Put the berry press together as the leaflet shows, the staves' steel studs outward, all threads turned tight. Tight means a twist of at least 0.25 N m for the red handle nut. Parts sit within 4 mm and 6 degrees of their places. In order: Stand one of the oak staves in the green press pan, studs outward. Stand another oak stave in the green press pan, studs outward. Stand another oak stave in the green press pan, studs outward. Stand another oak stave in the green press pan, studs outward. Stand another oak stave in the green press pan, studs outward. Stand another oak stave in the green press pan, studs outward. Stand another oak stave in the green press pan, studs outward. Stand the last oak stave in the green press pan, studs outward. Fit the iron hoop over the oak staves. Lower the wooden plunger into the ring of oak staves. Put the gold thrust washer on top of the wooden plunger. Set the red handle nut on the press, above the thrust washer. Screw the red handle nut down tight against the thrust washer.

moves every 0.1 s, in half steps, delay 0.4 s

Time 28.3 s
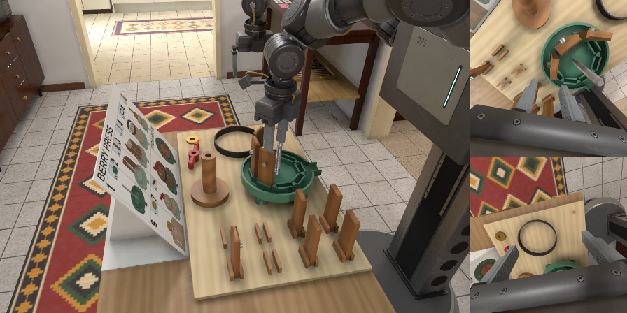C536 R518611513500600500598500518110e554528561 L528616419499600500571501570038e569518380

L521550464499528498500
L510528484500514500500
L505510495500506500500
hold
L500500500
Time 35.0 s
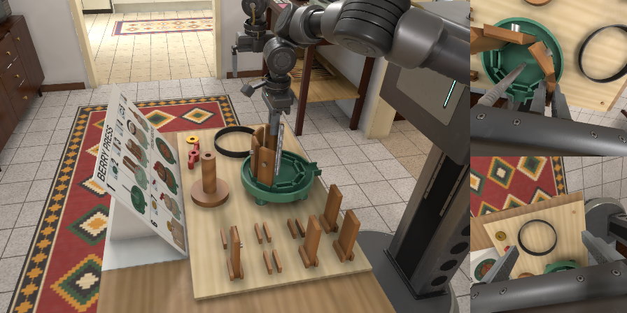C536 R518611513500600500598500518110e554528561 L530629456500600500482500598011e560539405

L500476498
L502456499
L504436499500502500500
L520438495500514500500
L543464486500530500500
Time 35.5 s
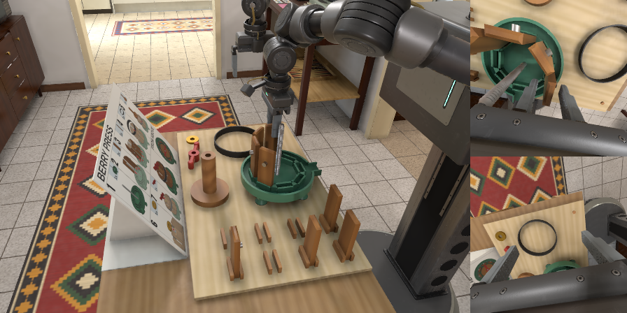C536 R518611513500600500598500518110e554528561 L530628456500600500482500598038e560539405

L567488471500548500500
L584500453500566498500
L584502428500578498500e512464417
L569502406500582498500
L550500391500580498500
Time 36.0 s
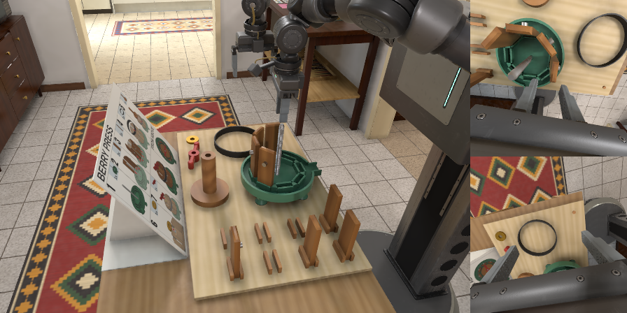C536 R518611513500600500598500518110e554528561 L536616454500600500497500600038e564530401

L537500382500580498500
L532504380500580500500
L528510385500576500500
L527528398498566500500e525508414
L523552417498554500500e508528436
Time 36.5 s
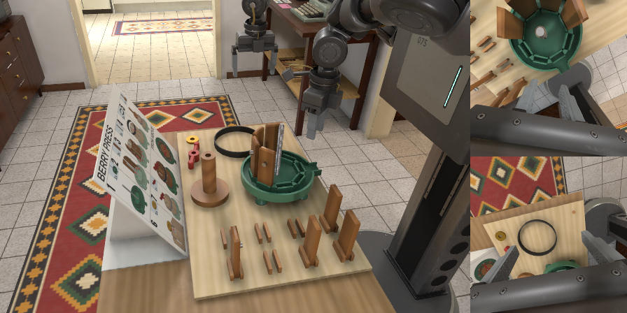C536 R518611513500600500598500518110e554528561 L554616431500600500564500577038e567521378

L514560442499538498500e495538455
L509546465499524498500
L504526483500512500500
hold
hold
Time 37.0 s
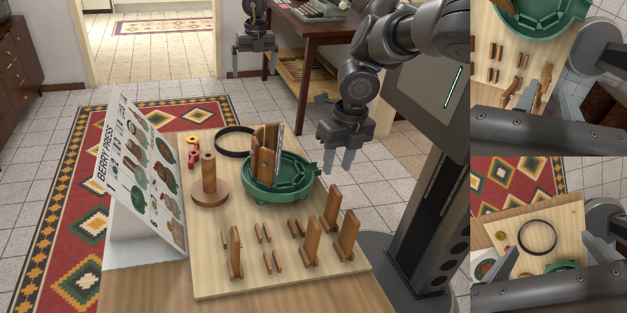C536 R518611513500600500598500518110e554528561 L561624404500600500596500526038e573523353

hold
hold
L500528500
L500552500
L500550500
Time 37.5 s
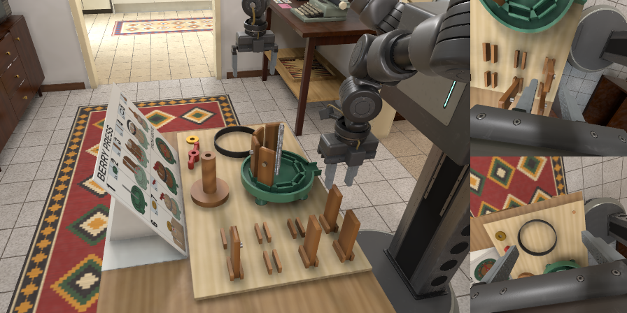C536 R518611513500600500598500518110e554528561 L562629401500600500598500519038e572528348

L500532500500500500462
hold
L502504500
hold
hold
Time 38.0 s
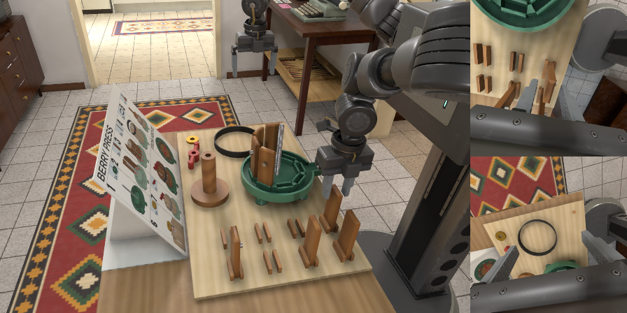C536 R518611513500600500598500518110e554528561 L562638401500600500598500519038e568534349

hold
L500498498
L500484500
L500462502
L499434506500498500500e528446503
L496418517500492500500e533434510
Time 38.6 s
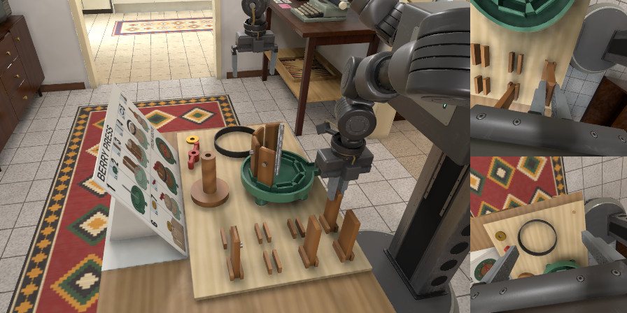C536 R518611513500600500598500518110e554528561 L562639401500600500598500519011e568535350

L487434546500478502500
L475462578501464502500
L464486604503452503500
L459496618505444503500
L458500621505442503500e470512606
